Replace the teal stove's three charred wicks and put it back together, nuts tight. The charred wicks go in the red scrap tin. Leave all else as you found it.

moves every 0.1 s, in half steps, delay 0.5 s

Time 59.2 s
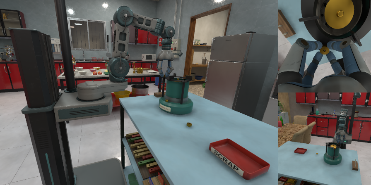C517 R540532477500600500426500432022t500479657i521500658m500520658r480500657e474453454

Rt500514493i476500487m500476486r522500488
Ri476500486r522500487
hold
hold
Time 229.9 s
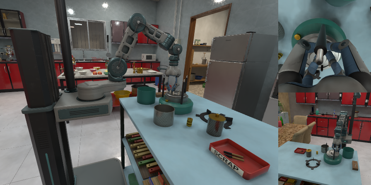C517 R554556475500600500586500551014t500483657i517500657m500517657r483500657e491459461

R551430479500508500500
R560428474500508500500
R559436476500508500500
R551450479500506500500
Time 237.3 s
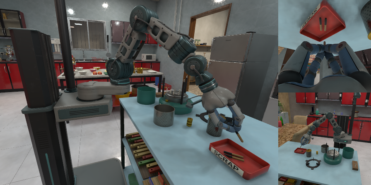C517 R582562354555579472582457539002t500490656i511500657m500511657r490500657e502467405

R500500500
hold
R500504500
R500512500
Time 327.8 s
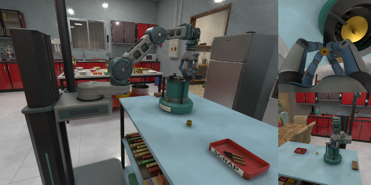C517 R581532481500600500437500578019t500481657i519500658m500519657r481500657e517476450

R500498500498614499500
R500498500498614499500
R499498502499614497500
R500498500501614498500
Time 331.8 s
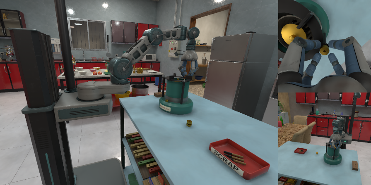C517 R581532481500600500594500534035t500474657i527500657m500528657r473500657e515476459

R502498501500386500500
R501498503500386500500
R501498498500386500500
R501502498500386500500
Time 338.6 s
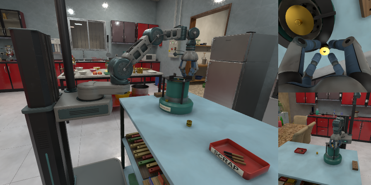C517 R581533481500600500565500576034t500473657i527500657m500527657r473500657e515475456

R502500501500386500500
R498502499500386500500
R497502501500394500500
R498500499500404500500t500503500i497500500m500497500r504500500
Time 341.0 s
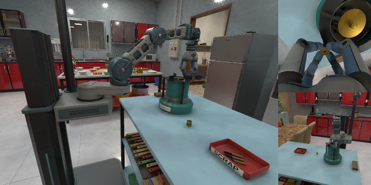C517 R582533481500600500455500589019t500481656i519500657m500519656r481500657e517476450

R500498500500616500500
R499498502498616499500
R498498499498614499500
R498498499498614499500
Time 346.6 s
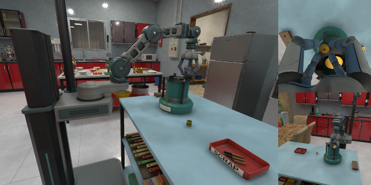C517 R581528481500600500445500416038t500471657i528500657m500528657r471500657e513472460

R503502390499416502500
R498512392500410500500
R491528397500408500500e478478442
R484542403502406501500e475478447
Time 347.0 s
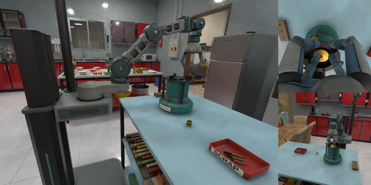C517 R583519467501600500475500403038t500471657i528500657m500528657r471500657e514471452

R478558413499408502500e474478451
R474568421500410500500e473480453
R468578429500416500500e473484457
R467584441500420500500e478488462
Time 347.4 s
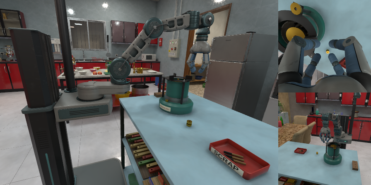C517 R583522445501600500537500407038t500471657i528500657m500528657r471500657e512467438

R465588447498422499500
R464588449498424499500
R464588449500426500500
R466586450500428500500
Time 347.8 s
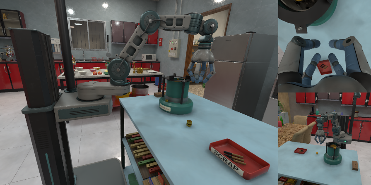C517 R578536428500600501585500448038t500471657i528500657m500528657r471500657e507463428

R470578456500434500500
R474564464500444500500
R482544477500462500500
R488526484500476500500
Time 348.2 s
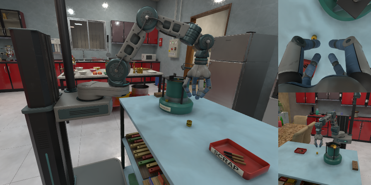C517 R571554417500600500600500500038t500471657i528500657m500528657r471500657e504462421

R494512493
hold
hold
hold
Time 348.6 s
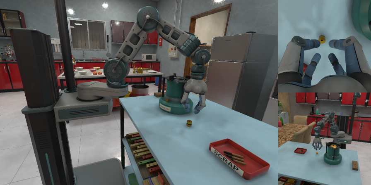C517 R566568409500600500592500538038t500471657i528500657m500528657r471500657e506464415

R500508500
R500518500
R500536500
R500548500
R498550499
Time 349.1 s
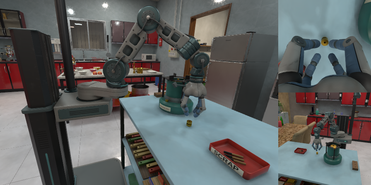C517 R565570408500600500590500543038t500471657i528500657m500528657r471500657e506464414

R500542500
R500530500
R499520502
R497510501
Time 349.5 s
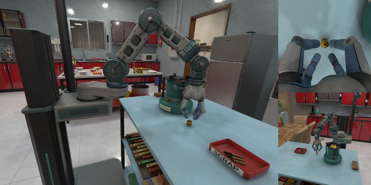C517 R565576408500600500590500543038t500471657i528500657m500528657r471500657e509466414

hold
hold
Rt500504500i495500500m500496500r505500500
hold
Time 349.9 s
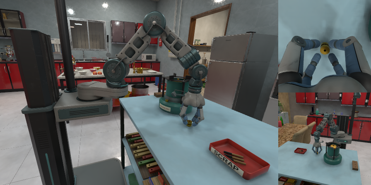C517 R565583408500600500590500543038t500471657i528500657m500528657r471500657e513469414

Rt500504500i495500500m500496500r505500500
Rt500504500i495500500m500496500r505500500
Rt500504500i495500500m500496500r505500500
Rt500504500i495500500m500496500r505500500
Rt500504501i500500499m500496501r501500500
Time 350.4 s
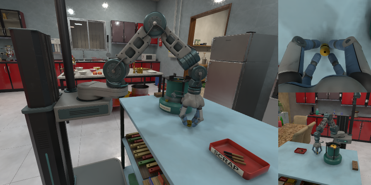C517 R565584408500600500590500543033t500474657i525500657m500526657r474500658e513469414

Rt500501499i497500498m500498499r503500498
Rt500503498i491500496m500494497r508500496
Rt500506496i487500494m500489494r513500494
Rt500507497i487500494m500488494r513500494
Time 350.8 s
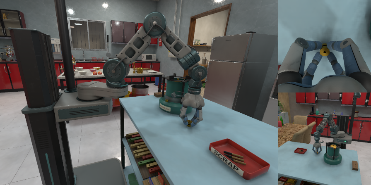C517 R565584408500600500590500543025t500478657i521500658m500522657r478500658e513469414

hold
Ri488500495
hold
hold
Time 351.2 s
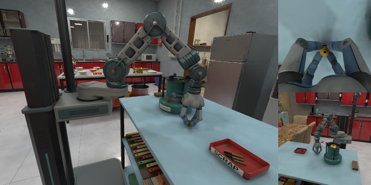C517 R565584408500600500590500543022t500479657i520500657m500521657r479500657e513469414

R500490500t500505497i489500495m500490495r511500495
R500476500t500505498m500491496
R500454500i490500496r510500496
R499434502500498500500t500504498m500492496
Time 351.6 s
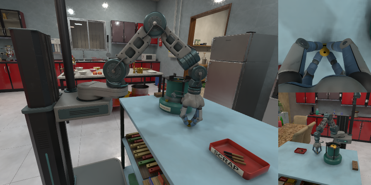C517 R565584408500600500590500543021t500480657i520500657m500520657r480500657e513469414

R497414507500488500500
R493404516500472500500i491500496
R485402533500450500500
R478406545499430502500
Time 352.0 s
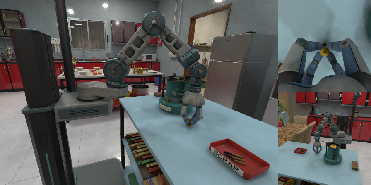C517 R565579408500600500590500543022t500480657i520500657m500520657r480500657e510467414

R474408552499418502500
R473410556499414502500
R473414560500412500500
R473418565502410501500
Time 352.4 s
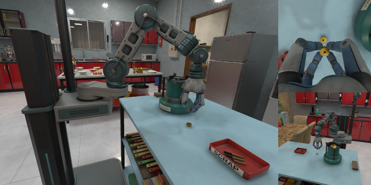C517 R563560412501600500580499559022t500480656i520500657m500521657r480500657e500460416

R472424573501408503500
R471432579499406502500
R471444588499404502500
R471454594500404500500
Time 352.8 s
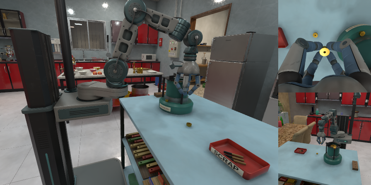C517 R558541423501600500533500595021t500480656i520500657m500520656r480500657e488455419

R473466600502406501500
R472476601502408501500
R473488604499410502500
R476496601500414500500
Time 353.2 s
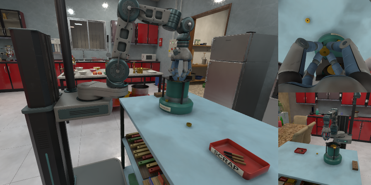C517 R551527439500600500466501594021t500480656i520500657m500520656r480500657e481454422

R479500591500426500500
R483502576502440501500
R487502553502458501500t500503499m500493497r509500496
R494502532500474500500
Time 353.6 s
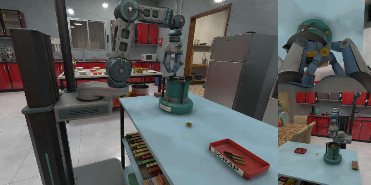C517 R545521460500600500415500553021t500480656i520500657m500520656r480500657e481454428

R496500514500488500500
hold
hold
hold
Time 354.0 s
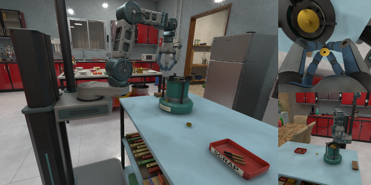C517 R541522476500600500401500511021t500480656i520500657m500520656r480500657e483454434

R500508500t500507497i485500493m500488495r514500493
R500518500t500511495i479499489m500482491r520499489
R500530500r521499489
R500536500t500511495
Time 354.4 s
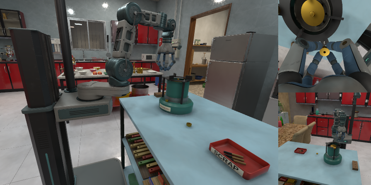C517 R541522478500600500400500505021t500480656i520500657m500520656r480500657e483454435

R500532500
R500522500r520499489
R500514500r520499489
R500510500
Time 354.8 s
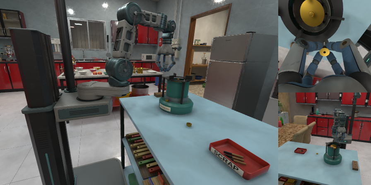C517 R541525478500600500400500506020t500481656i519500657m500519656r481500657e483454435

hold
R500502500
hold
hold
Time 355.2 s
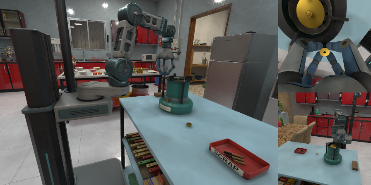C517 R541531478500600500400500506019t500481656i519500657m500519656r481500657e484455435

R500504500
R500508500
R498508499
R498506499500502500500
R498502499500514500500
R500502500500534500500
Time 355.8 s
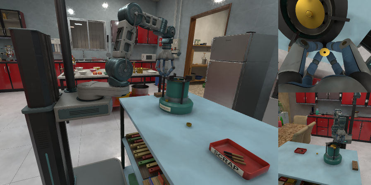C517 R541531478500600500400500506019t500481656i519500657m500519656r481500657e484455435

R500502500500560500500
R498502499500584500500e500500500
R498502499500602500500
R498502499500612500500
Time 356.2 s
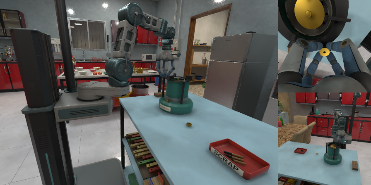C517 R541533478500600500400500507019t500481656i519500657m500519656r481500657e484455435

R500502500500616500500
R500502500500616500500
R500502500500616500500
R498502499500616500500
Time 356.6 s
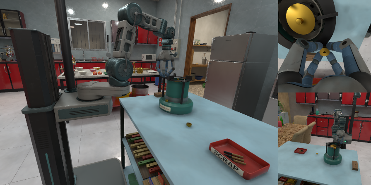C517 R541533478500600500414500551019t500481656i519500657m500519656r481500657e484455435

R498502499500616500500i479499489m501482491r520499489
R500502500499616502500
R500502500501616503500
R498502499500616500500
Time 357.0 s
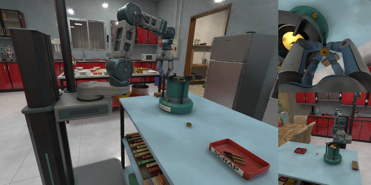C517 R541533478500600500479500598019t500481656i519500657m500519656r481500657e482454437

R498502499500616500500
R498502499500616500500
R498502499500616500500
R498502499500616500500
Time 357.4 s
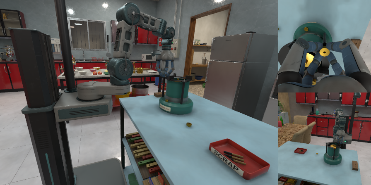C517 R541533478500600500558500582019t500481656i519500657m500519656r481500657e481454440

R500502500500616500500
R500502500499616502500e496500514
R498502499500616500500
R498502499500616500500
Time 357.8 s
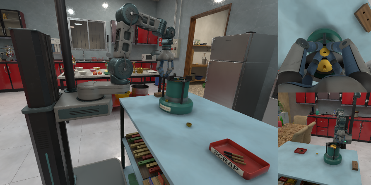C517 R541533478500600500599500513019t500481656i519500657m500519656r481500657e479453443

R498502499500616500500
R500502500500616500500
R500502500500616500500
R500502500500614500500
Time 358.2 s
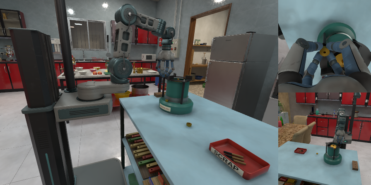C517 R541533478500600500576500435019t500481656i519500657m500519656r481500657e477453446

R500502500500606500500
R500502500500594500500t500507497i484499492m501486493r516499492
R500502500499570502500t500502499i495500498m500495498r505500498
R500502500499546502500t500499500i501500500m500501500r499500500
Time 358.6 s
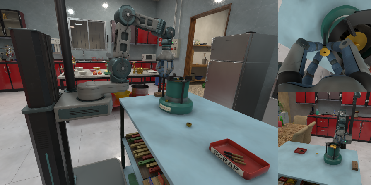C517 R541533478500600500504500400019t500481656i519500657m500520657r481500657e475453451

R500502500500522500500t500497500i503500500m500503500r497500500
Rt500496500i505500500m500505500r496500500
hold
Rm500502500
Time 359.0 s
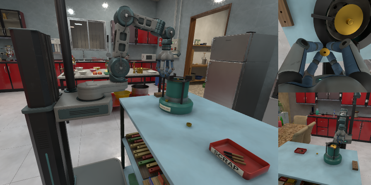C517 R541533478501600500437500422020t500481656i519500657m500520657r481500657e474453454

Ri504500501
R500498500500492500500
R500496500500478500500i504500501
R500496500500454500500i504500501r499500500
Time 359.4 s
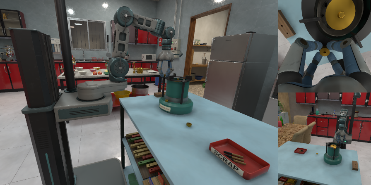C517 R541533478500600500427500432027t500477656i522500657m500524657r477500657e474453455

R501496498500428500500t500499500i502500500m500501500r498500500
R501498498500406500500t500498501e511500476
R500500500502394501500t500498501m500502500
R500500500502388501500t500498501r499500500
